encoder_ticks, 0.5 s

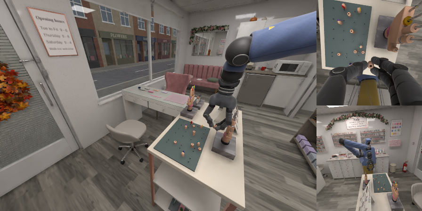R joints 138 27 -123 116 -64 34 -86, 659 -101 1062, 0 1 -100, -17 -99 -1, 6, tips 0 -15 177, 15 14 178, -15 14 178. Torso joints 569. Camera 141 27 1413, 83 30 -47, 34 -94 0
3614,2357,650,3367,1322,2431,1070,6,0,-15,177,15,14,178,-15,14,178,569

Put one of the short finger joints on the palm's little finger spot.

3673,2350,570,3228,1276,2518,699,0,0,-12,175,15,12,177,-15,12,177,568
